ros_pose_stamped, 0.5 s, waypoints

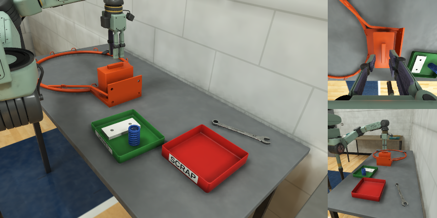R 649 245 190, 0 0 -100, 0 -100 0, 35. Base. Camera 150 -565 536, 59 60 -54, 74 -67 7
pose: {position: {x: 0.6494, y: 0.2447, z: 0.1905}, orientation: {x: 1.000, y: 0.002, z: -0.002, w: 0.000}}
gripper: {position: 0.0354}
base: {forward: 0.0000, left: 0.0000, turn_left: 0.000}

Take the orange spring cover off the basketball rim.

pose: {position: {x: 0.6483, y: 0.2402, z: 0.1488}, orientation: {x: 1.000, y: -0.004, z: 0.002, w: -0.003}}
base: {forward: -0.0001, left: 0.0000, turn_left: 0.000}
